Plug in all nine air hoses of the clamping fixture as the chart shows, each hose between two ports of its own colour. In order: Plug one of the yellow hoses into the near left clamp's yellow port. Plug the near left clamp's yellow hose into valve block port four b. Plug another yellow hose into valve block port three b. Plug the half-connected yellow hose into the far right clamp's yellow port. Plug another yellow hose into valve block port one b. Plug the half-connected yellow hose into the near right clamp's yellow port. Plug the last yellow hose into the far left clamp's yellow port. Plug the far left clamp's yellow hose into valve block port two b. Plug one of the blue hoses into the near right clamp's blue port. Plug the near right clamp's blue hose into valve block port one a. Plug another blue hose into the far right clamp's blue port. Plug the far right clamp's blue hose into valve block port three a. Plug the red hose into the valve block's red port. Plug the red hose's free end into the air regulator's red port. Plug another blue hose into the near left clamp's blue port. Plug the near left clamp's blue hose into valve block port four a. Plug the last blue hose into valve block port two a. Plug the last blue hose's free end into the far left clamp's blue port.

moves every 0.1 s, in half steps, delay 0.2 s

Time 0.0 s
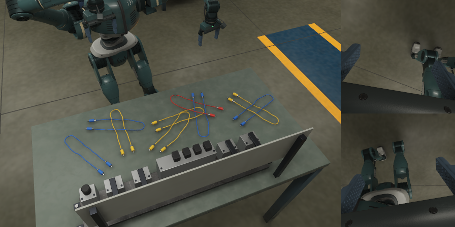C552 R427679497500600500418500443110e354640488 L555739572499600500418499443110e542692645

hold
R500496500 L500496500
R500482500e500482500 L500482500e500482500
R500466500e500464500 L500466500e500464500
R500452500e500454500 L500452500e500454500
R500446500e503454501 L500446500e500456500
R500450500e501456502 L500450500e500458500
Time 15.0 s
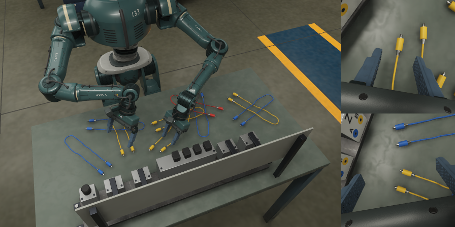C552 R450734396470587460420500560110e391685421 L500752408464587466431500572045e555693492

hold
L490522495499496503500e494506496
L479544488497494503500
L476552485497496503500
L481546483
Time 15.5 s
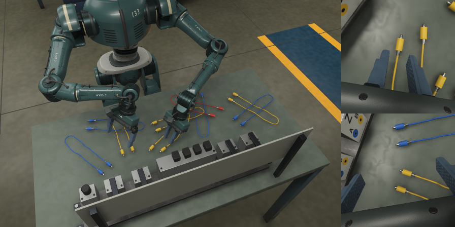C552 R450734396470587460420500560110e391685421 L498755408464586465430500571028e554694491

L487534486
L490524491
L496512495
L497506497500500500472
hold
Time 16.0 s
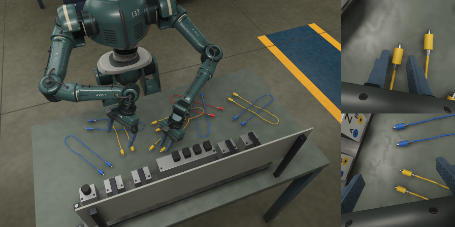C552 R450734396470587460420500560110e391685421 L494765404463586464429500570028e549699488

hold
hold
hold
hold
L500496500
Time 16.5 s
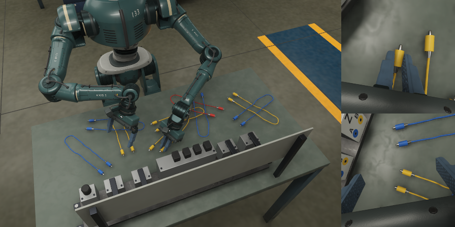C552 R450734396470587460420500560110e391685421 L494765404463586464429500570013e549699488

L504474501500494500500
L513448502500488500500
L535426509500472500500
L557422516500456500500
L579432521500444500500e549460544
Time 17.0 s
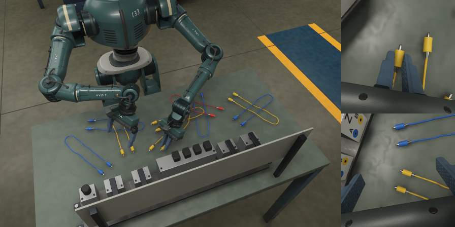C552 R450734396470587460420500560110e391685421 L496758404466586461425500566013e553695490

L593454525500440500500e544468548
L602474526500438500500
L604488525500438500500
L606502524502438499500
L607514522502438499500
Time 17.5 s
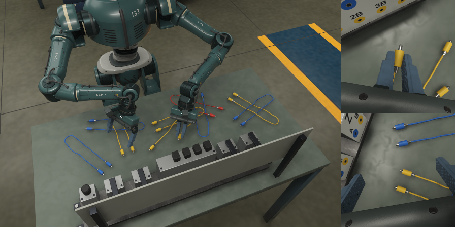C552 R450734396470587460420500560110e391685421 L518745410489586450402500521013e564688502

L608526513500442500500
L605536504500446500500e502510512
L581540491500460500500e495506493
L554536479500474500500e489508481
L526522483e490510484
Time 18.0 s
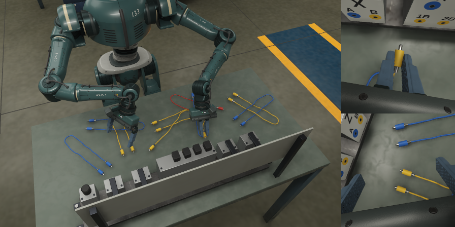C552 R450734396470587460420500560110e391685421 L546751413515586452405500470013e566690507

L508508493
hold
hold
hold
hold
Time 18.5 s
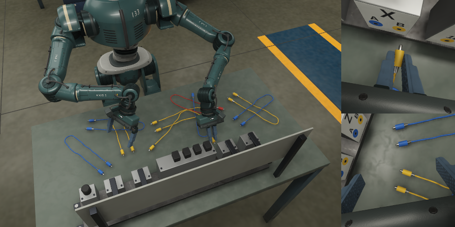C552 R450734396470587460420500560110e391685421 L551755410518586453407500463013e564692505

R522504509500500500460e521490499 L511504490502500499500
R546510518500500500460e546480499 L522508479
R571518528500500500460e573474502 L522506478503500501500
R587526535500500500460e589488511 L512502481
R594528539500500500460e595508522 L505498485
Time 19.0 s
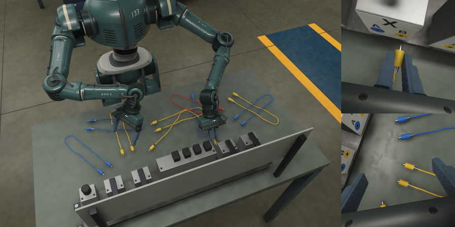C552 R458736399470587460420500560090e400682421 L554756407518587454407500463013e563692503

R594532539500500500460e593518531 L505500485
R592540538500500500460e590522539 L507500483
R586546534499498498465 L509500478
R565550524 L510500475
R541546513 L512500473
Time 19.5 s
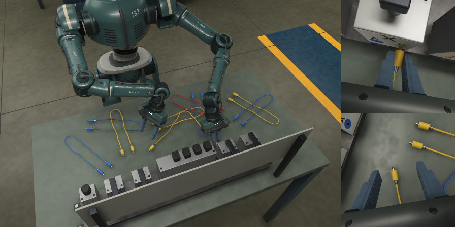C552 R482745409470587460420500560045e425686430 L555756404518588455407500463013e561692500

R518532504 L510502475
L508500480
hold
hold
hold
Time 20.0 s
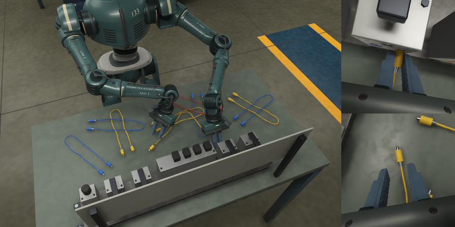C552 R487751411471586459420501560028e430689434 L555756403517588456407500463013e560692498

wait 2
L507500483
L504500492
L499500503
L498500505
hold
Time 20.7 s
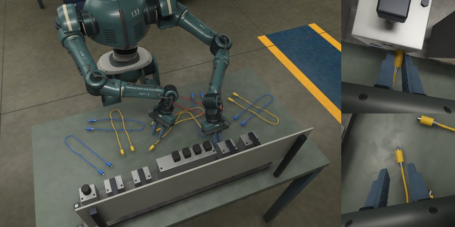C552 R487752410471587460420500560028e430689433 L555756403518588455407500463013e561692499

hold
hold
hold
R501500502
hold
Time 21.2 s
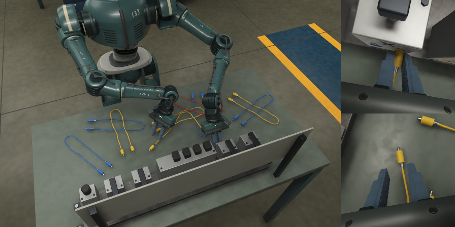C552 R487752410471587460420500560028e430689433 L555756403518587454407500463013e561692500

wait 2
R489528493499502503500 L498498505500498500515
R480554484
R476560481
R483546481 L496496508
R488532485 L493478515
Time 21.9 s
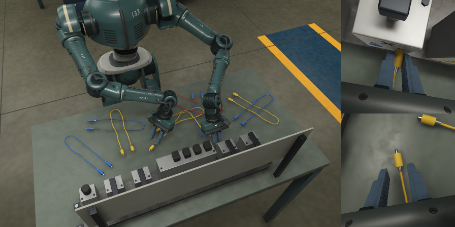C552 R484760408469586460420499560028e429693434 L555756403518587454407500463013e561692500

R490522491 L488456527
R496510495 L484436544
R499506496500500500472 L478434559
L471436569
L468444577
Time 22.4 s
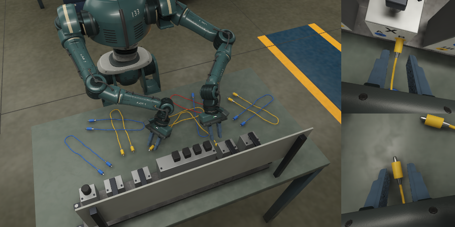C552 R482765405469586459420500560027e428696435 L552746410518587454407500463028e565689504

L466456584e524474557
R500500500 L466468586e522472558
L469480574e515484548
R500498500 L476488557e508494535
R502478499500494500500e496482489 L486496532e505496521
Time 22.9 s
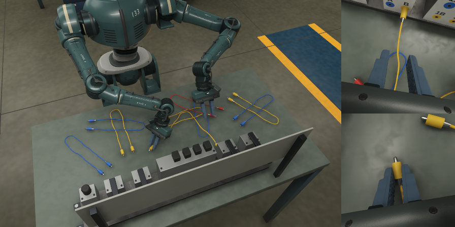C552 R482765405469586459420500560013e428696435 L544734432519587454407500463028e573682521

R506456498500486500500e489472481 L496500512
R513438493500468500500e482460472
R521436488500450500500e470456470
R535442484500440500500e474458475
R544456480502438499500e483466483
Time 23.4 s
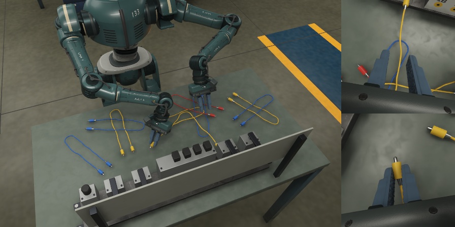C552 R485754404479586454409500541013e424688430 L542733437519587454407500463028e573681524

R555476475502438499500e495476491
R560494471500436500500e499486496
R560512464500438500500
R554524462500440500500
R542530462500454500500
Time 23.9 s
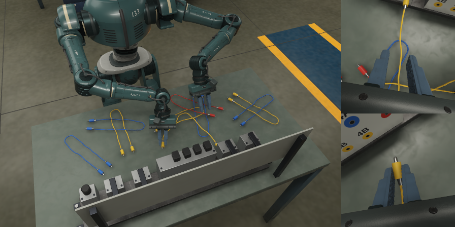C552 R499749397506586450401499487013e422683428 L542733437519587454407500463028e573681524

R529528467499472498500
R515520478499488498500
R506508492500496500500
hold
hold
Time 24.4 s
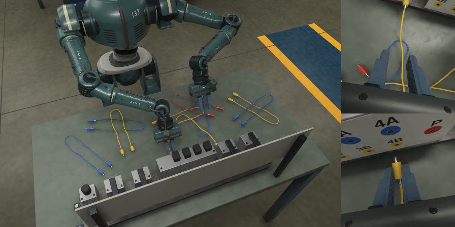C552 R505755390518586453407499464013e424687430 L542733437519587454407500463028e573681524

R497504491 L477504506498500501500
R495508480502502499500 L451506511
R497508478 L437508514
R502502482 L443508513500498500500
R508500487 L465506510
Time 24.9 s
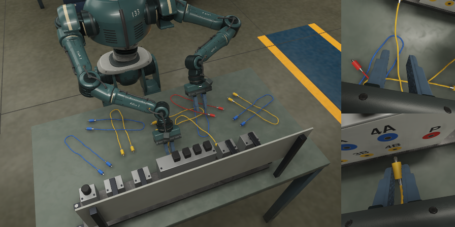C552 R504756387517587453407500464013e425687430 L534734439518587454407500463028e572683521

R508500487
R507500483
R507500478
R510500473 L501500497
R511500471
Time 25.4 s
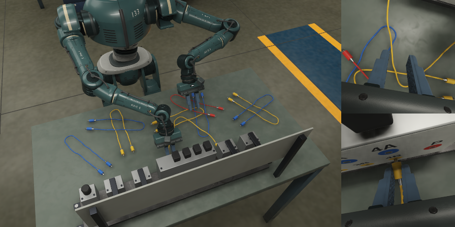C552 R506756384517587454406500465013e428688432 L529735440519587454407500462028e571685519

hold
L501502497
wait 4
L501502497500500500500
R506498481
R502498493
R497498503e483492487 L503504497
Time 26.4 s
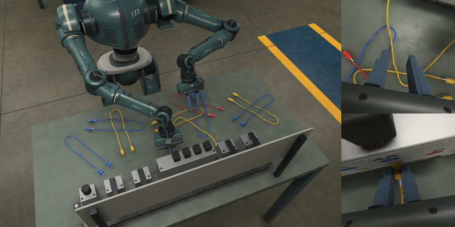C552 R506756383516588455407499465013e430688433 L529734440519586453407500462028e571685519

R498498505
R498498505
hold
hold
hold
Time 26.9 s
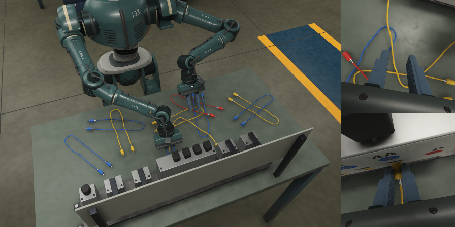C552 R506756383518587453407500464013e428687432 L530735440519587454408500462028e572685519

hold
L499498503
L497498503
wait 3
R498498505500500500515
hold
R498498505
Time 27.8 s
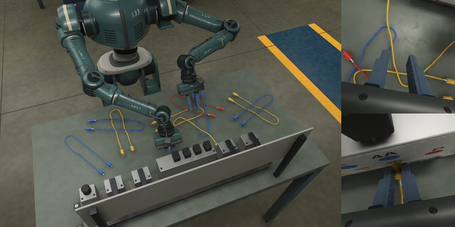C552 R506756383518587453407500464013e428687432 L530735440519587454408500462028e571685519

hold
hold
hold
hold
hold
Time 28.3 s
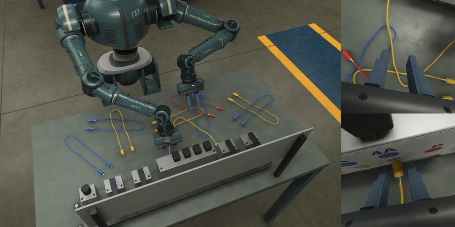C552 R506756384518587453407500464028e427687431 L529735440519587454407500462028e571685519

R494486506
R484462514
R459440521
R428430523
R398434519e393450455 L485500495
R383446511501502502500 L458502483
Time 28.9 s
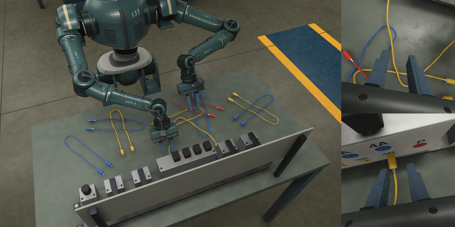C552 R498745388518586453407500464028e415681425 L529735440519587454407500462028e572685519

R375460506 L426504469
R372470502 L398508457e451526396
R370478497 L379510451e434526383
R371484494 L377510450e420526386
R370490492 L377512450e411528398
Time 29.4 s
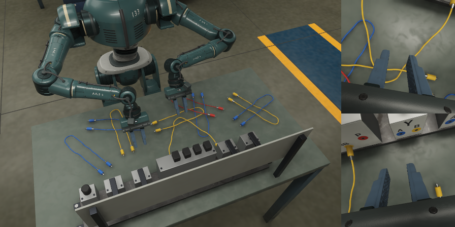C552 R466735390518586453406500465028e383673420 L509736432519587454407500462028e562690499

R368494493 L377514450e402524407
R367496489 L377518450e395522418
R371498488 L377522452e391520430
R384502490 L379530451498500501500e388518442
R406502491 L382538452e384518454
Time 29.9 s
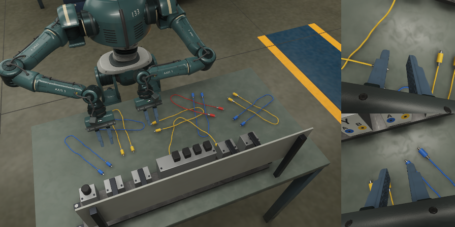C552 R433733388518586453406500465028e351670430 L478741419519587454408500462028e535696476

R439502494 L401546460e400516469
R471502497 L431550473
L465542485
L487522494
hold
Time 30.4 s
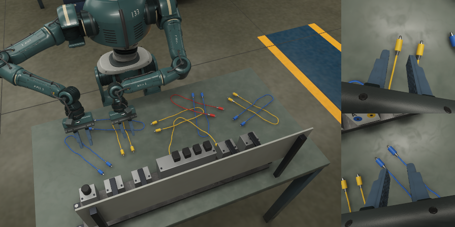C552 R418733387517587453406500465028e340670438 L455752411520587454408500461028e512700469

hold
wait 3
R501500497 L501500497
L503500497
hold
hold
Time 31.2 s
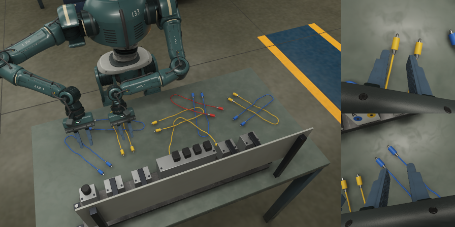C552 R419733386517587453406499465028e341670438 L455752410519587454408500462028e512701469

hold
L508526493
L514550487499500498500
L517558481
L512546479
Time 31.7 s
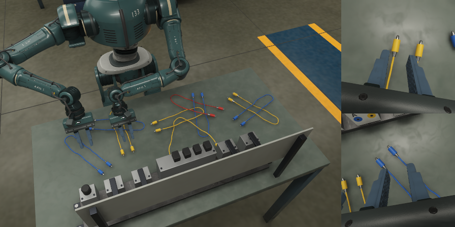C552 R419733386517587453406499465028e341670438 L457757409519586454408500462028e512703470

L509534482
L504524488
L502512493
L501506496500500500472
hold
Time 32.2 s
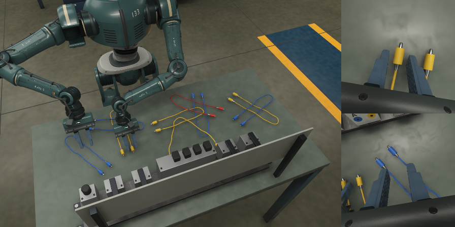C552 R419733386517587453406499465028e341670438 L459766405520586454408500461028e510705471

hold
R500500500
hold
hold
L503498501
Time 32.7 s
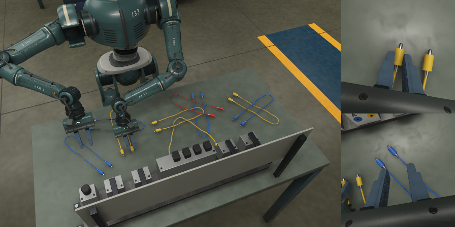C552 R419733386517587453406499465028e341670438 L459766405519586453408500462013e510706471

L506474500
L515444499e526472491
L540418499e552458492
L570414501e575456501
L601432499500502500500e593464516
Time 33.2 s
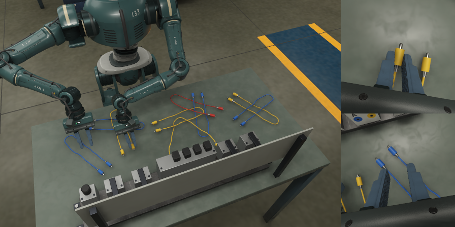C552 R419733386517587453406499465028e341670438 L462756405520586453408500462013e515701470

L617458495e595474528
L626486492e590484539
L628502485502500499500e581488544
L624524478502502499500e563496541
L615536471e544502535
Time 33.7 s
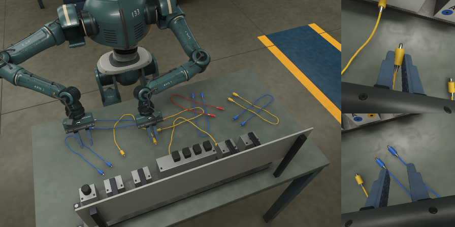C552 R419733386517587453406499465028e341670438 L492747403519586453407500463013e538694477

L589542465e522504520
L558538465e501506504
L527524476e495504498
Le495504498
hold
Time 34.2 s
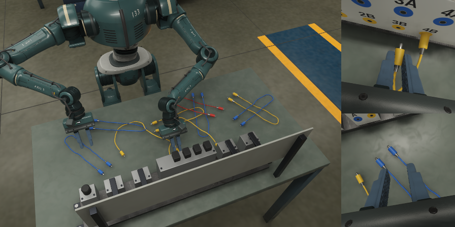C552 R419733386517587453406499465028e341670438 L512755394519587454407500463013e543695481

hold
hold
hold
L498500501
hold
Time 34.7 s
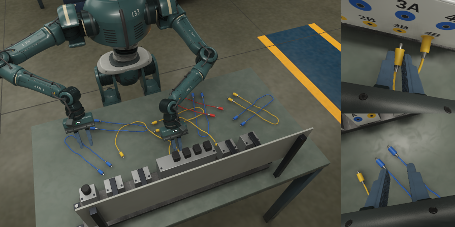C552 R419733386517587453406499465028e341670438 L511755394519586453407500463013e543696481

L498500501
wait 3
R519508512500494500500 L511502494
R541520526500488500500 L519504489
R566534538500480500500 L520504485
R579542544499474498500e544516470 L511502483
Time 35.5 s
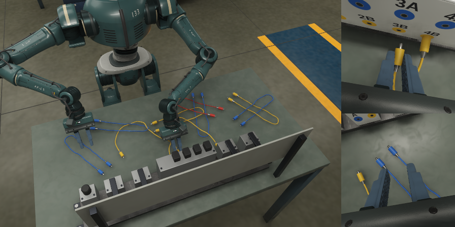C552 R421734388518587454407499462028e343670437 L512756394519586453407500464013e543696481

R581552550501470497500e551522470 L505498483
R576558548502472499500e553528471 L505498485
R557558535500480500500e543530479 L509500484
R535550522500488500500e530526488 L510500480
R513530508e513514495 L510500475
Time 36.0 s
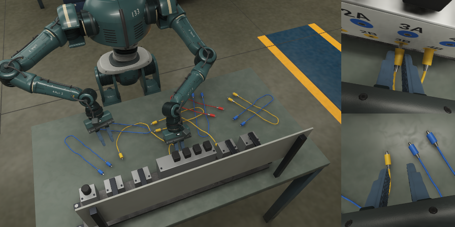C552 R441747399529587459418500442028e355677429 L515756390519587454407500463013e541695479

R504514501 L512500473
L512500475
hold
hold
hold
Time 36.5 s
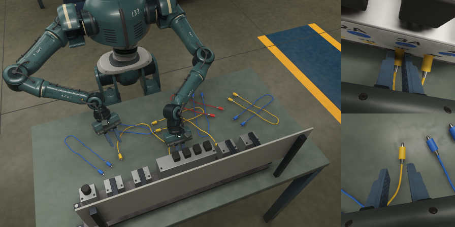C552 R444752401530587460420500440028e357679428 L516756388518587455407501463013e539695478

hold
R501502497
hold
L507498483
L504498492
L499498504
L498498507
hold
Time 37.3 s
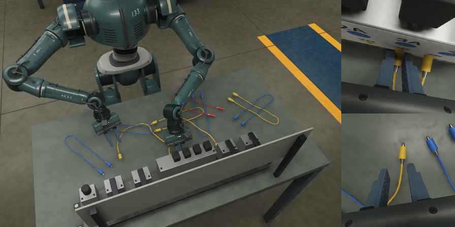C552 R444752401530587460420500440028e357679428 L516756388518587454407501463013e541695479

hold
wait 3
R499498503
hold
hold
hold
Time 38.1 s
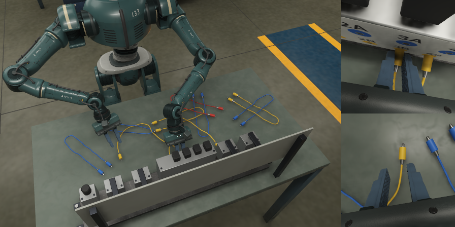C552 R444752401530587460420500440028e357679428 L516756388519586453407500464013e541695479

R504512492499514498500 L498498507500500500515
R507524483497528499500
R510532480497536499500
R509532478497536499500 L498498501
R509536478499524498500 L494480508502506499500
R509538478 L490458520500516500500
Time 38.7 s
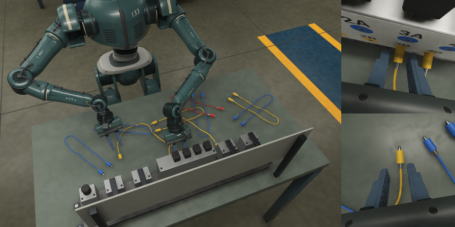C552 R445757398523586454410500456028e363684427 L515756389518586453407500464028e541695480

R509532482e518510496 L483446531500536500500
R506522487 L477448538503554501500
R504512492 L473452543503564501500e554466540
R501506496500500500472 L472456546502568499500
R500502500 L471466550502568499500
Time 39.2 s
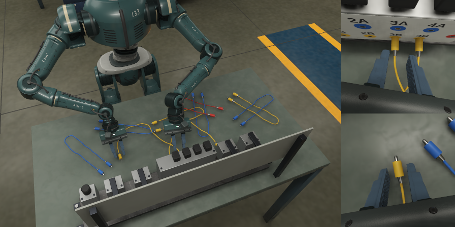C552 R447765393520586452407501463028e368688426 L511745396504586450400500492028e552689487

L470472553503568501500
L470478555503568501500
L469480555501570502500
L470486559501568502500
R499496498 L469490564502568499500
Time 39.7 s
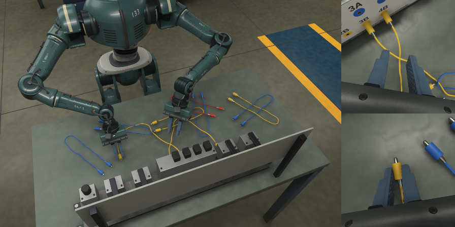C552 R447765393520586452407501463013e368688426 L504737410475587457414500551028e561685496

R498476494 L467494571502568499500
R495452485 L467498571502564499500
R485438458 L472502565502548499500e510496516
R476440430501500502500 L477504555500532500500
R473460406 L488504532
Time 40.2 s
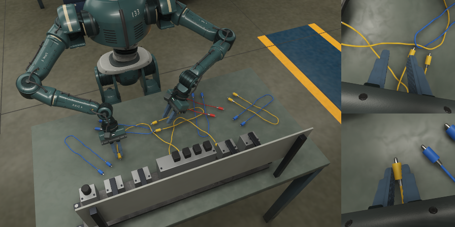C552 R446759391520586452407501463013e365683426 L496734427455587478456500590028e564684501

R475486399503502501500
R485508410e519498493 L500502500502500499500
R496518434e528500490
R503516465e518504496
Re504506501
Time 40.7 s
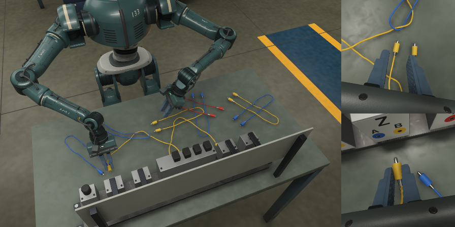C552 R440754368519587454407500463013e368680424 L494735433454587483465500594028e565685502

R500500500
hold
hold
R500502489 L500518500
R499504479 L500538500
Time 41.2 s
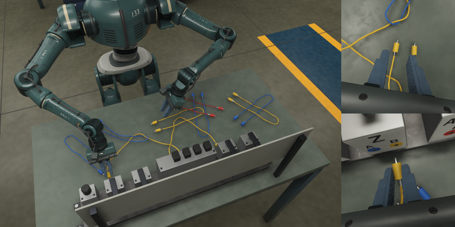C552 R440755365519587453407500463013e368681424 L494735433454587483465500594028e565684502

R502504476502502499500 L500560500
R504502482 L500570500499500503500
R507500485500500500500 L500566500
R506500487 L500550500
R507500483 L500526500
